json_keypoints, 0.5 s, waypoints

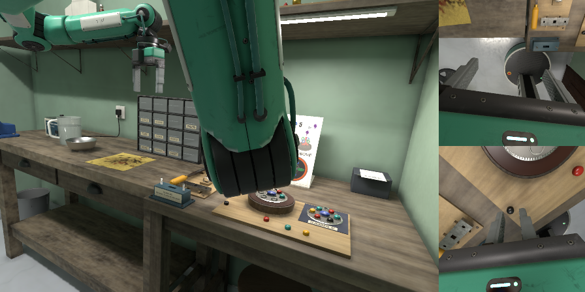R 543 -31 57, 0 0 -100, -38 -92 0, 25. L 476 279 329, 0 0 -100, 0 -100 0, 110. Base. Camera 5 -398 318, 77 60 -20, 62 -78 7
{"right": {"points": [542.4, -30.8, 177.3, 551.6, -10.2, 57.3, 534.3, -51.8, 57.3]}, "left": {"points": [476.7, 278.8, 448.5, 476.4, 213.5, 328.7, 476.5, 343.5, 328.4]}, "base": [0.0, 0.0, 0.000]}

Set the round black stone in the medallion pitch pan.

{"right": {"points": [538.1, -26.2, 163.4, 546.2, -5.4, 43.4, 530.7, -47.6, 43.5]}, "left": {"points": [476.8, 278.7, 448.3, 476.6, 213.4, 328.5, 476.6, 343.4, 328.2]}, "base": [-0.1, 0.1, 0.000]}
